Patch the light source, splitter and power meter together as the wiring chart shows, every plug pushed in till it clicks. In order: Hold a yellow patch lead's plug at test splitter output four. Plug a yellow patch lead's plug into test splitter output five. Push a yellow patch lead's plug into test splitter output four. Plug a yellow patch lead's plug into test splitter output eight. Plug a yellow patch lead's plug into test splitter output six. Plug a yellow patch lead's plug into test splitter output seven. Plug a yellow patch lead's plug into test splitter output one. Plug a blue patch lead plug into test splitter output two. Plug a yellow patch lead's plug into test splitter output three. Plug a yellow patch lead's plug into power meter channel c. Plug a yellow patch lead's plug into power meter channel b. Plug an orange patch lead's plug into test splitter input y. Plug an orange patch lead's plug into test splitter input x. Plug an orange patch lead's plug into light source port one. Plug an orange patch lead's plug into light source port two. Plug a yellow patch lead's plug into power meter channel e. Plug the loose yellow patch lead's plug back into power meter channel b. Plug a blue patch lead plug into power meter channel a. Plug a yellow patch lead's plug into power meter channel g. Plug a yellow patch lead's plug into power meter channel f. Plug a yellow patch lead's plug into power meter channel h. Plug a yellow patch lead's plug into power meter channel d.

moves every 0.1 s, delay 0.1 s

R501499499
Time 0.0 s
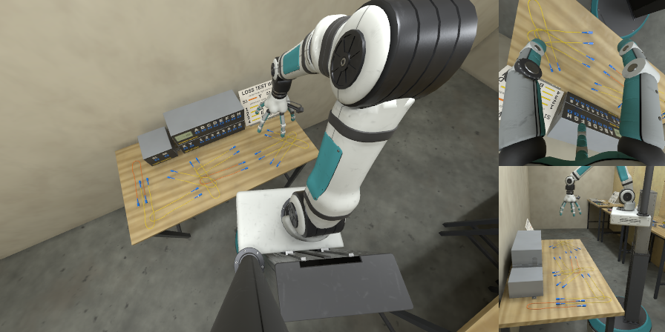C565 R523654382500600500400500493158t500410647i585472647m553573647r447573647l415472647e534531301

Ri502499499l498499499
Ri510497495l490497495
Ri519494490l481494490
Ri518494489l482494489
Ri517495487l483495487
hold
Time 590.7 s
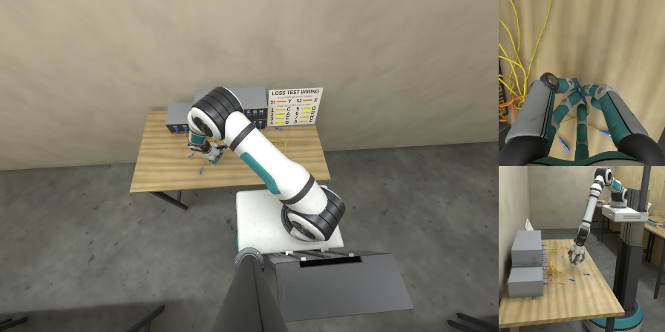C565 R448724372522595521431531434033t500477645i509498646m515520638r485520637l491498646e477578323

Rr499501503
hold
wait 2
Rt500508500
hold
Rt500507500
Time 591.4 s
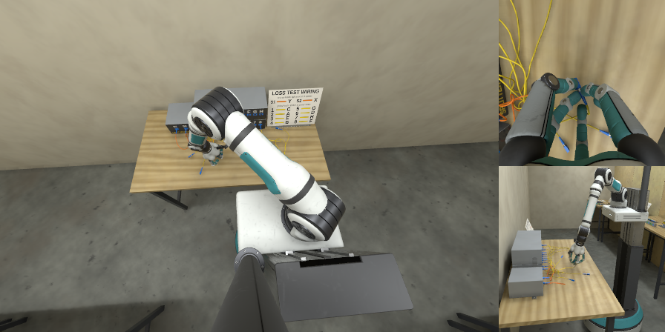C565 R448724372522595521431531434036t500478647i509499646m517523641r484522641l491498646e477578323

Rt500508499
Rt500509498i488500493
Rt500509497
hold
hold
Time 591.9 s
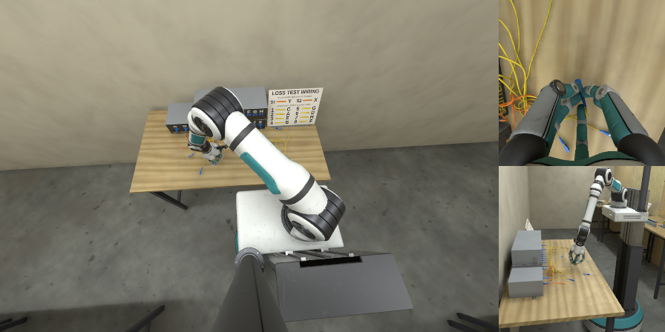C565 R448724372522595521431531434031t500486647i508501645m517523641r484522641l491500646e477578323

hold
R505489495500496498500
R509480490501491495500
R512474488501484491500
R513473489501478487500
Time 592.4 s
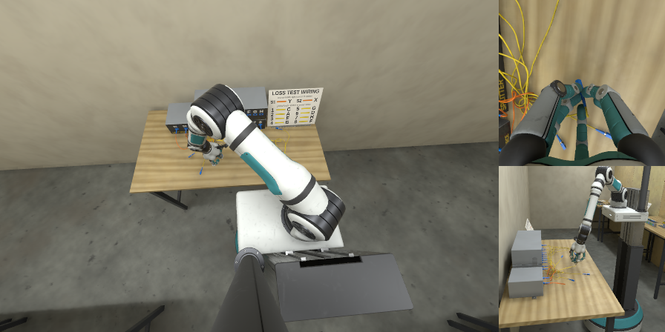C565 R449720370524594523437533430030t500487647i508501645m517523641r484522641l491500646e477574321

R516472494501476484500
R519473500502477483500
R522477509502478482500
R524481517503479481500
R525484523503480480500
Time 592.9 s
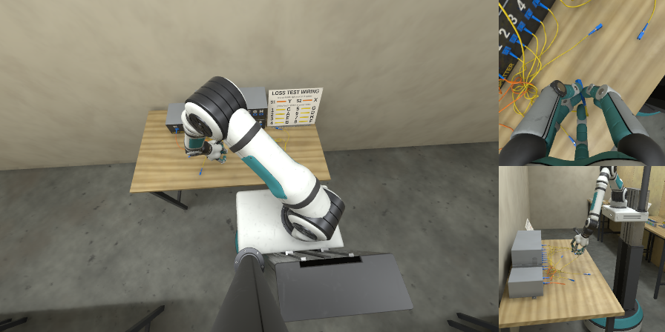C565 R459706370537585538483547413030t500487647i508501645m517523641r484522641l491500646e479565315

R525485526503481479500
R526486526502481479500
R526486526502482478500
R526488527502483477500
R525490530502483477500
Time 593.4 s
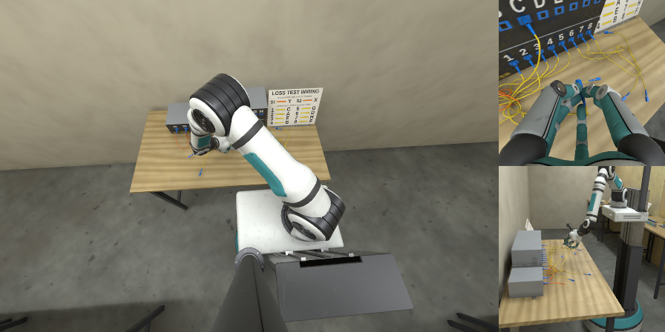C565 R472698384549566557533546418030t500487647i508501645m517523641r484522641l491500646e480567318

R522495533502484477500
R519501536503485476500
R515507539503485475500
R513510539503486477500
R511510534504492486500
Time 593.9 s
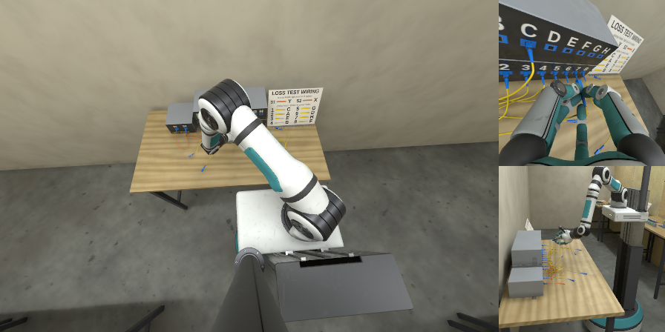C565 R483696404554541574572523435030t500487647i508501645m517523641r484522641l491500646e481578327

R509508526504498495500
R505504514
R502500504501500500500
R501499499
hold
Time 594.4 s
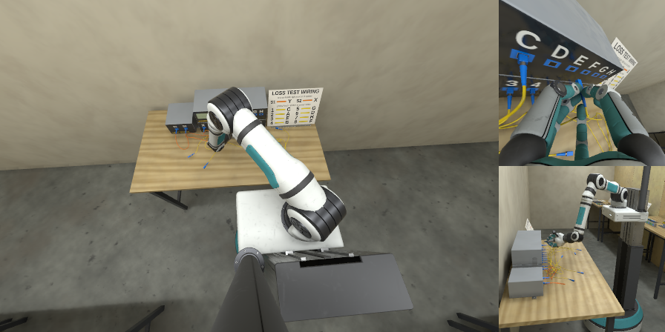C565 R487699416554530579579516440030t500487647i508501645m517523641r484522641l491500646e482588334

hold
hold
R499499504
R497499508
R497499510
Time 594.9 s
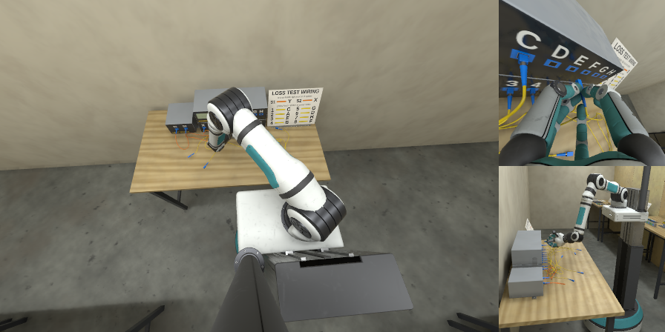C565 R486699417554530579579516440030t500487647i508501645m517523641r484522641l491500646e482588334

R497500509
R498500507
R500499504
R501498504
R501498503500498501500
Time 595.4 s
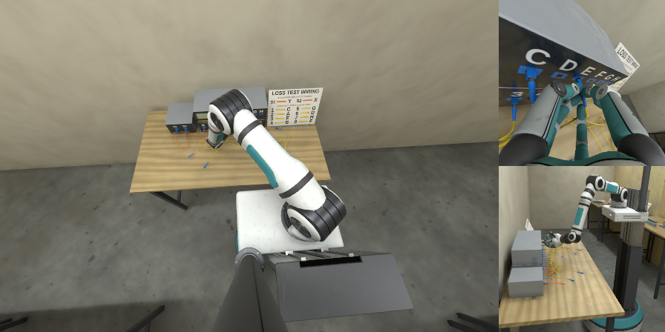C565 R485700421554530579579516440030t500487647i508501645m517523641r484522641l491500646e483591335

R502499502502493501500
R503499502504488502500
R503499502505485503500
R502499502505484503500
R502499502505484503500
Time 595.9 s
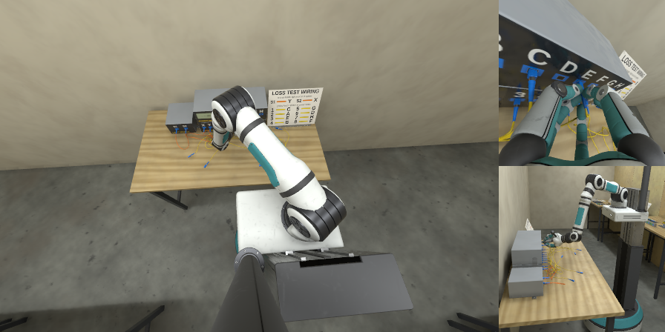C565 R485699423541528587586520453029t500489646i508503645m517523641r484522641l491501645e485588337

R502499502505485503500t500491501
R500499502503490502500t500490500
Rt500489501
Rt500498501
Rt500503501
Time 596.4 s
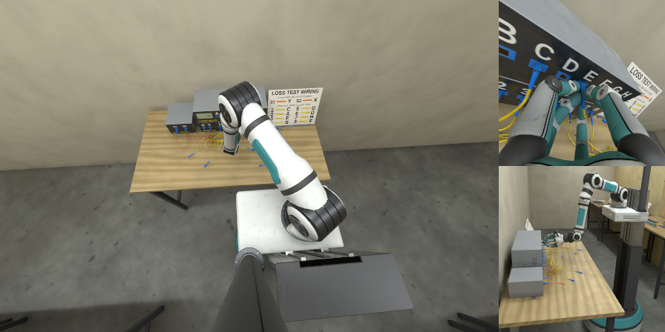C565 R484700423522524595593525472034t500480646i508503644m517523641r484521640l491501646e489587339

R500498502
hold
hold
hold
Rt500509499m496495501r504495501
hold
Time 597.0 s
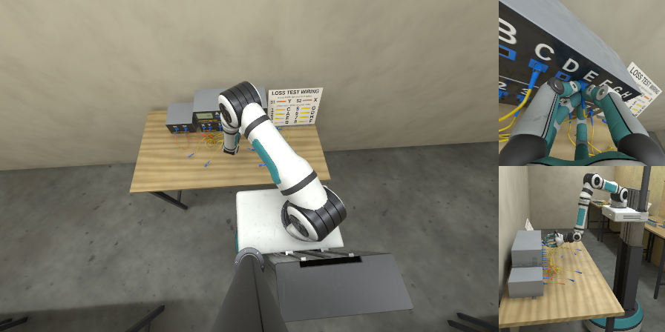C565 R485700423522524595593525472032t500483647i508503644m517523641r484521640l491501646e489587340

Rm496495501r504495501
Rt500503500m496495501r504495501
Rt500504499m496495500r504495500
Rt500506498m496495500r504495500
Rt500507498m496495500r504495500
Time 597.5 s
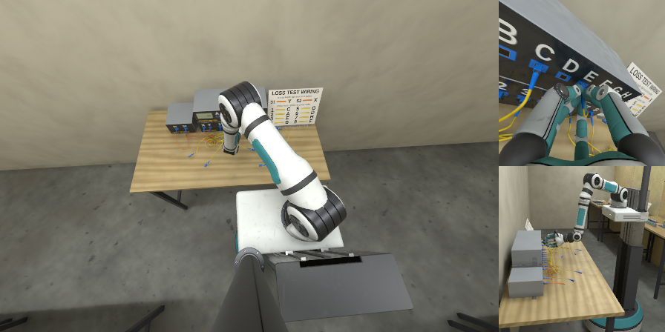C565 R485700423522523595593525473016t500490647i508503644m512516643r489515643l491501646e489587340

hold
hold
Rt500499499m497494500r504495500
Rm497494500
Rt500500499r504495500
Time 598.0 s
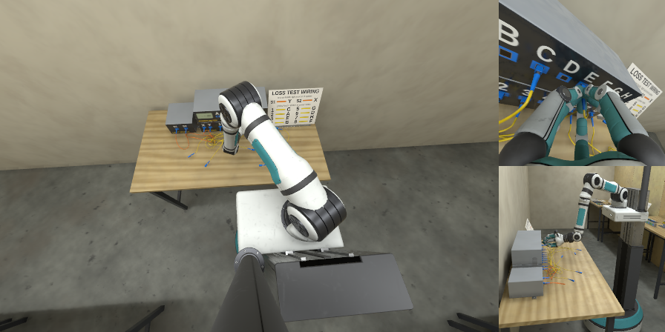C565 R484699423521523595593525473011t500492648i506500644m508513645r490513645l493499645e489587340

Rm497494500r505495500
R500499500
Rm497494499r506496499
hold
hold
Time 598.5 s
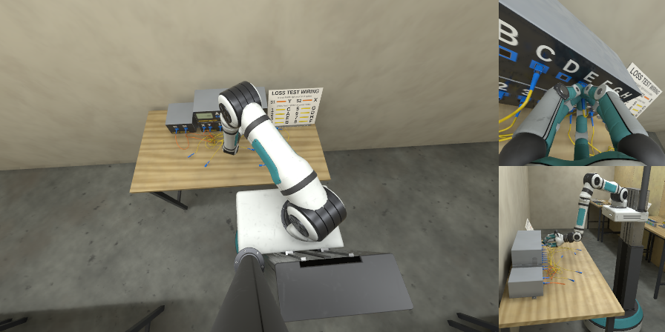C565 R484699423521523595593525473009t500489648i505499644m507510647r491511649l492498645e489587339

Ri500501500m504505500r496505500l500501500
Ri500501500
R501499500m503505500r496505500l501500500
Ri499499500m504505500r496505500
Rm503505500r498503500
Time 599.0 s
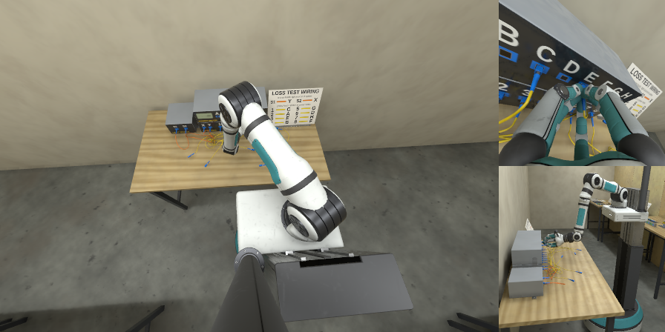C565 R484699423521523595593526473016t500489648i506501644m510514647r487516649l491499646e489587339

hold
Rm501502501
hold
hold
R501499496m500499500
R502499493
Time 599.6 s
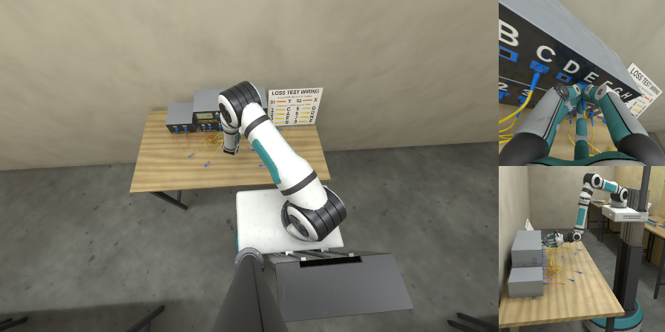C565 R484699423521523595593526473022t500489648i506501644m513519648r486518649l491498646e489587339

R502499491m500500499
R502499491500501500500m501501499r500501499
R501498493499507499500
R501498495497512498500r500502499
R499499496495515497500m501501500r500502499
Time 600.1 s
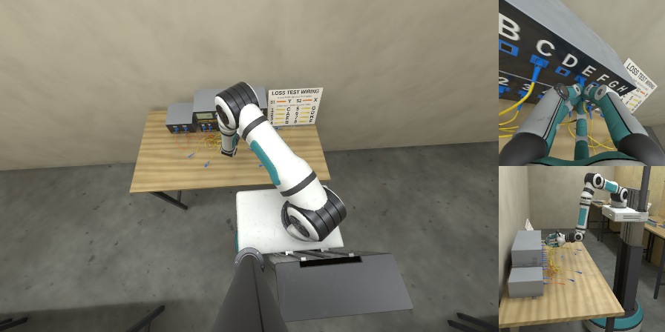C565 R485699419528524593591524466022t500489648i506501644m514519647r486518648l491498646e487587337

R499499497495516497500
R500499497495516498500
R501499496495514498500
R501499497497509499500
hold
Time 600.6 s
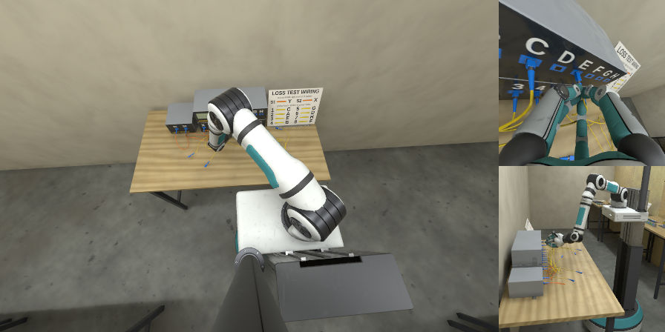C565 R485700418552531580580516442023t500489648i506501644m514520647r486519646l491498646e483588334

hold
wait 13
R501498500
R501498502
hold
hold
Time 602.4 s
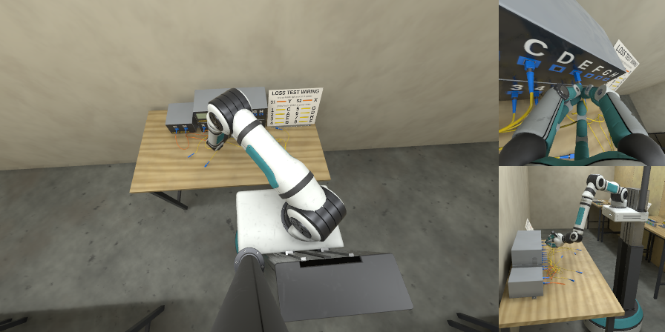C565 R485699418553531579579516440024t500489648i506501644m514520647r486519647l491498646e482589334

hold
Rt500492499i505496501m504505499r496505499l494497501
hold
R501499499t500492499i505496501m504506500r496506500
Ri506497501m504505500r496507501l494497500
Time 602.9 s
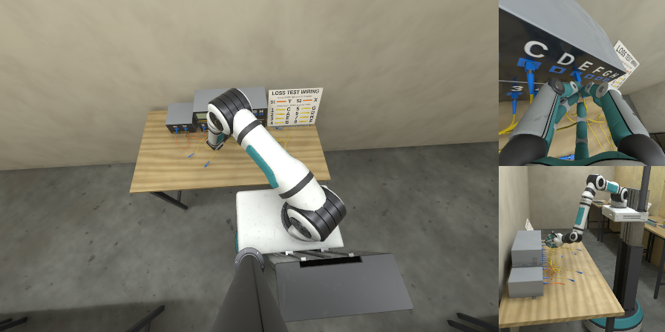C565 R485699418553531579579516441034t500482647i509498645m517523646r483522645l486496647e482589334

Ri507497501l494498500
Ri508497502l496498500
Rm501501501
hold
R501499499
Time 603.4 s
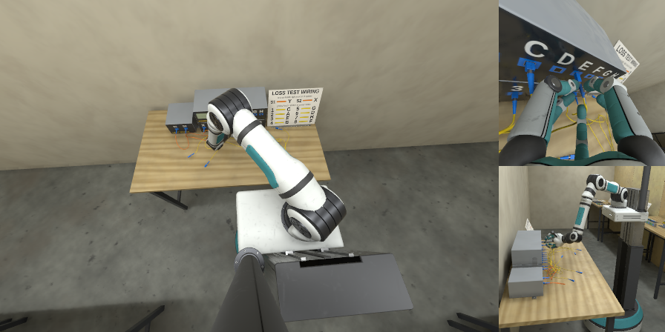C565 R485699418553531579579516440043t500479647i519494647m521528647r481526646l481494647e482589334

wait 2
R503500501505495501500
R504500503509489503500
R504501503511486505500
R504501503511486505500
R504502504511487505500
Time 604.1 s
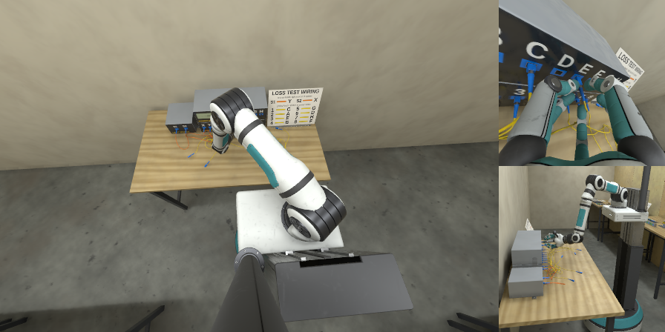C565 R485700420541523588585525453043t500479647i519493647m521528647r480527646l481493647e484590336

R503501504511488504500
R503500502507492503500
hold
R501499499
hold
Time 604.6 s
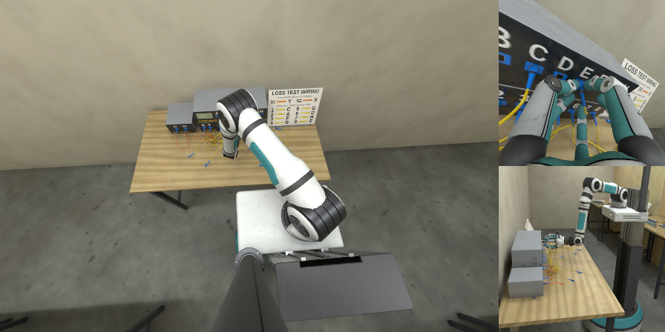C565 R485700422525513596589536472043t500479647i519493647m521528647r481527646l481493647e487594340

hold
hold
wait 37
R503500500
R504502501
hold
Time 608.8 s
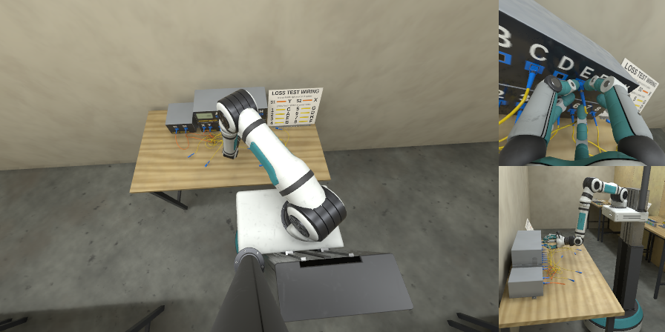C565 R486700422525513596589536472043t500479647i519493647m521528647r481527646l481493647e487594340

R502500500
hold
hold
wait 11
Ri494502500l507503499
Ri492503498l509503497
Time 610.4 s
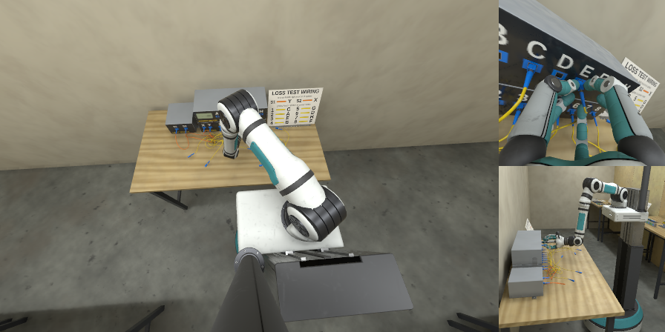C565 R486701422525513596589536472042t500479647i519493647m521528647r481526646l481493647e487595340

Ri491503497l509503497
Ri490504495l510503495
Ri490503495l510503496
Ri491503495l509503496
Ri491503495l509503495
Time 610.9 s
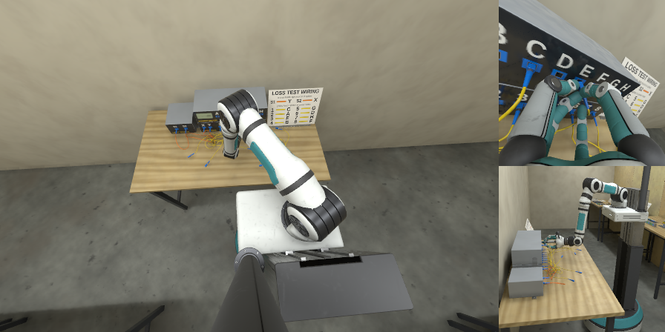C565 R486701422525513596589536472044t500479647i506499643m521528647r480528646l494498643e487595340

Ri491502495l510503494
Rl509502495
Rl508501495
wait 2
Ri492501495m496495501r504495501
hold
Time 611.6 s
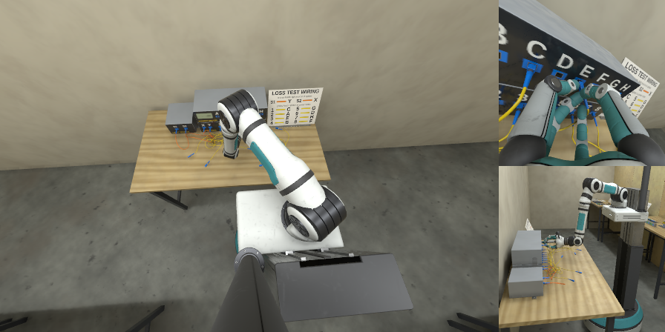C565 R486701422525512596589536472044t500480647i506500643m521528647r480528646l495500643e487595340

Rm496495501r504495501
Rm496495501r504495501
Rm496495501r504495501
Rm496495501r504495501
Rm496495500r504495500
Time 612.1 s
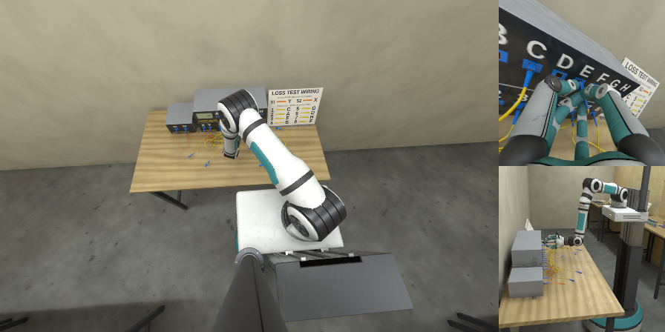C565 R486701422525512596589536472032t500480647i506500643m515521649r485521649l495500643e487595340

Rm496495500r504495500
Rm496495500r504495500
Rm496494499r503495500
Rm495493498r503494500
Rm495493497r503494499
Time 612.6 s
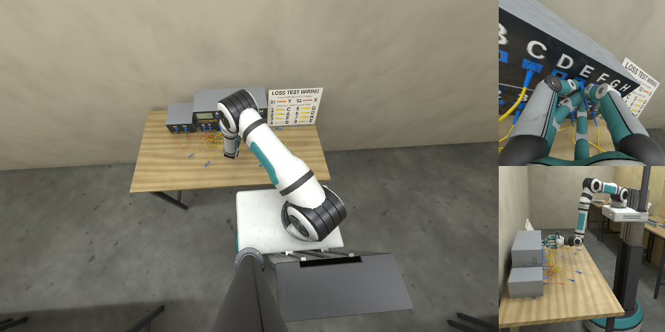C565 R486701422525512596589536472021t500480647i506500643m510514650r489515650l495500643e487595340

Rr504494499
Rr506493497l508501495
hold
hold
R502499498m496495497
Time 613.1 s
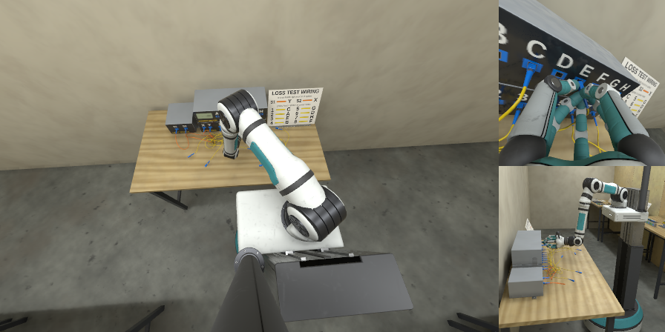C565 R486701422525512596589536472017t500480647i506499643m509511649r491511650l495499643e487595340

R502499497499501500500i490502494m494493496
R500498497495504499500
R497495497491508499500i491503495m493494496r505496497
R496493497489511500500i492503495m494495496
R495493497488511500500
